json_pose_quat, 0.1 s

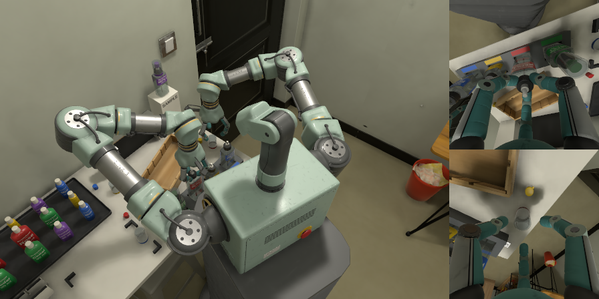R 511 -101 981, 0 0 -100, 37 -93 0, 62, tips 0 -39 147, 34 19 147, -34 19 146. L 317 80 1052, 0 0 -100, -52 86 0, 22, tips 0 18 145, 11 -12 144, -21 -5 145. Base. Camera -306 306 1958, 56 -32 -77, -51 -86 -2
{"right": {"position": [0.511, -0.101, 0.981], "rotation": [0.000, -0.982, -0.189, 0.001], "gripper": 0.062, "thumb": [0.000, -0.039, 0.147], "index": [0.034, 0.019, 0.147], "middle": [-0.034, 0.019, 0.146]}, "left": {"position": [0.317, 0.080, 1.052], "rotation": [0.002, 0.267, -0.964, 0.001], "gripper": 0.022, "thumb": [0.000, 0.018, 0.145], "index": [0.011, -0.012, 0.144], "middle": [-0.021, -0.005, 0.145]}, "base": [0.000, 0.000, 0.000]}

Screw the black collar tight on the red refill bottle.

{"right": {"position": [0.512, -0.101, 0.981]}, "left": {"position": [0.317, 0.080, 1.053], "rotation": [0.002, 0.259, -0.966, 0.001], "gripper": 0.006, "thumb": [-0.001, 0.001, 0.136], "index": [-0.004, 0.007, 0.132], "middle": [0.008, 0.003, 0.129]}}
